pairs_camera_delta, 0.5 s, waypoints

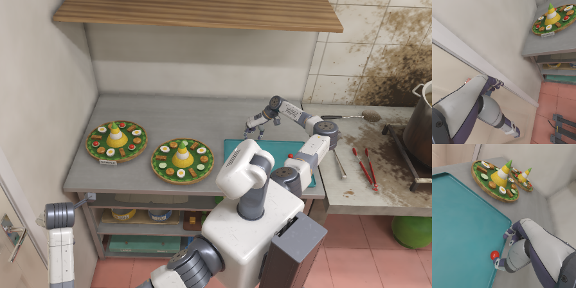R 183 -35 1823, -4 73 68, -100 -3 -3, 32, tips 15 14 125, 15 79 126, 6 44 74, -9 40 66, -21 39 59. L -493 275 1174, -4 73 68, 72 50 -49, 96, tips 15 12 123, 21 -106 124, 4 -106 125, -13 -107 122, -28 -104 102. Base. Camera 1268, 4 -73 -68

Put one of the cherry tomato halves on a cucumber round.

R: position x=+12 y=-2 z=+12 rotation rx=+0.2 ry=-0.1 rz=-0.3 grip=-1 thumb thumb_x=+0 thumb_y=+2 thumb_z=+0 index index_x=+0 index_y=-3 index_z=+0 middle middle_x=+0 middle_y=+0 middle_z=-1 ring ring_x=+0 ring_y=+0 ring_z=+0 little little_x=+0 little_y=+0 little_z=+0 | L: position x=+0 y=+0 z=+0 | base forward=+0 left=+0 turn_left=+0.0
